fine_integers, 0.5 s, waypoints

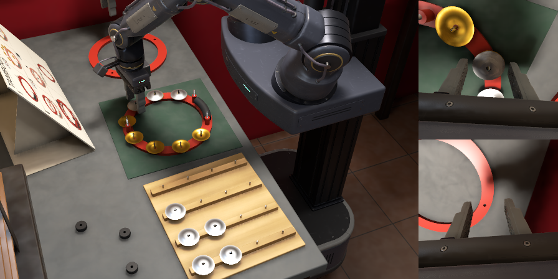R 430 -402 911, 0 0 -100, 21 -98 0, 44. L 456 -45 830, 0 0 -100, 18 -98 0, 56. Camera 681 1041 1766, -27 -66 -70, -93 37 0
43028,-40241,91085,31221,3356,38,4425,45596,-4497,82999,-31286,-2801,-54,5642

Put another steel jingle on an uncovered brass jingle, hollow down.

43036,-40248,91078,31214,3356,35,4424,45732,-2160,87985,-31273,-2651,-37,5642
